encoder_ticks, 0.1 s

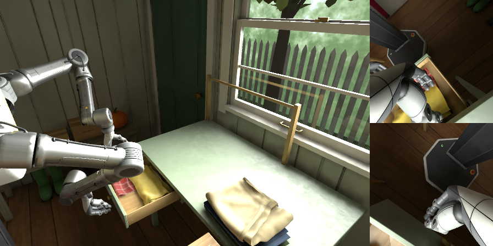R joints 66 16 -132 120 22 -73 -34, 357 -41 738, 79 2 -61, -61 -2 -79, 0, tips 17 44 135, 25 57 136, 7 57 136, -11 57 131. L joints 92 50 -126 129 52 -48 -70, 532 174 902, 71 -3 -71, 71 -3 71, 59, tips 12 -13 134, 25 -88 135, 7 -89 136, -11 -89 131. Torso joints 798. Base. Camera 263 -901 1598, 48 75 -46, 83 -55 -2
2805,2235,551,3415,2299,1218,1660,0,17,44,135,25,57,136,7,57,136,-11,57,131,3098,2614,612,3519,2638,1505,1249,59,12,-13,134,25,-88,135,7,-89,136,-11,-89,131,798,0,0,2048

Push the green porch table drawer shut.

2777,2235,554,3398,2276,1200,1651,0,19,64,127,23,46,131,6,51,133,-11,55,131,3100,2615,612,3520,2640,1505,1248,59,12,-13,134,25,-88,135,7,-89,136,-11,-89,132,796,0,0,2048
